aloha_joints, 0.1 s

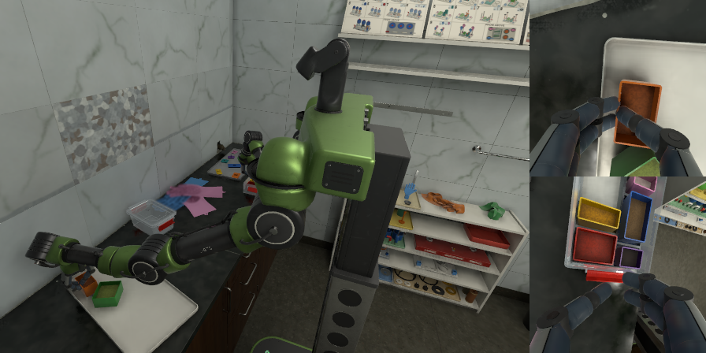R joints 45 27 99 16 -109 125, 440 -606 138, -29 -21 -94, -92 -23 33, 12, tips 0 -15 145, 12 14 147, -12 14 146. L joints 8 51 40 37 -98 63, 754 250 51, 19 1 -98, -30 -95 -7, 0, tips 0 6 144, 12 -6 146, -12 -6 146. Torso joints 637. Base. Camera -29 710 866, 26 -85 -46, -95 -32 6
[0.145, 0.887, 0.693, 0.639, -1.716, 1.097, 0.00, 0.000, 0.006, 0.144, 0.012, -0.006, 0.146, -0.012, -0.006, 0.146, 0.784, 0.466, 1.733, 0.271, -1.899, 2.175, 0.10, 0.000, -0.015, 0.145, 0.012, 0.014, 0.147, -0.012, 0.014, 0.146, 0.637, 0.000, 0.000, 0.000]

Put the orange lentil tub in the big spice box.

[0.145, 0.889, 0.707, 0.641, -1.728, 1.106, 0.00, 0.000, -0.019, 0.127, 0.012, 0.016, 0.134, -0.012, 0.016, 0.134, 0.784, 0.466, 1.732, 0.271, -1.899, 2.175, 0.10, 0.000, -0.016, 0.146, 0.012, 0.013, 0.146, -0.012, 0.014, 0.146, 0.637, 0.000, 0.000, 0.000]
